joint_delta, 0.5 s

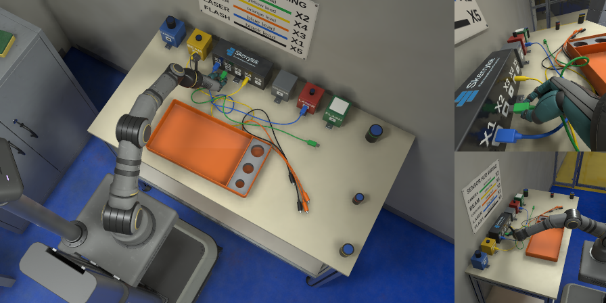R joints -19 54 -8 70 123 -48 2, 683 17 44, 80 -3 -60, -24 -93 -27, 4, tips 9 27 104, 16 49 106, 5 38 53. Torso joints 533. Base. Camera -27 -471 1619, 28 20 -94, 50 -87 -3

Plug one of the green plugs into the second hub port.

R514510517470528486495496t505516495i500484493m500500500 B500500500
